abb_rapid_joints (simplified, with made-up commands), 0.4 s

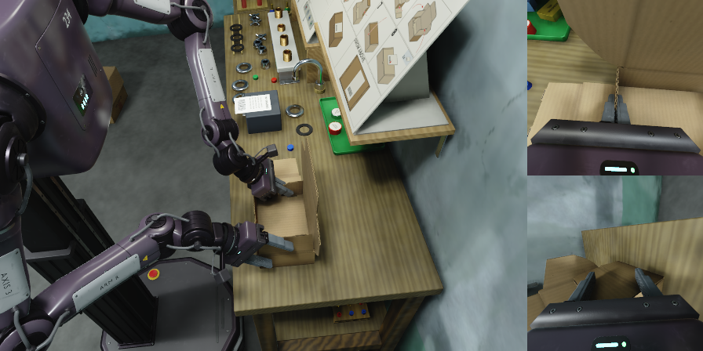R joints -16 23 -45 103 41 -31 103, 420 -122 87, 77 -2 -63, -63 -4 -77, 72. L joints 50 31 -117 87 11 -55 102, 470 103 25, 67 -1 -74, -2 -100 -1, 2. Torso joints 897. Base. Camera 416 -567 916, -1 64 -77, 99 -8 -8
T_ROB_R: MoveAbsJ [-16.3,23.3,-45.4,102.9,40.8,-31.4,103.4], v10, fine, tool0;
T_ROB_R: g_MoveTo 72.2;
T_ROB_L: MoveAbsJ [50.4,31.0,-116.9,87.4,11.1,-55.3,102.5], v10, fine, tool0;
T_ROB_L: g_MoveTo 2.1;
Set_torso [897.0];
Set_base [0.0,0.0,0.0];

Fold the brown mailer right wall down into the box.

T_ROB_R: MoveAbsJ [-10.5,24.5,-49.3,102.3,40.5,-39.5,90.2], v60, fine, tool0;
T_ROB_R: g_MoveTo 69.2;
T_ROB_L: MoveAbsJ [50.3,30.1,-117.5,86.5,11.7,-56.4,102.0], v10, fine, tool0;
T_ROB_L: g_MoveTo 0.4;
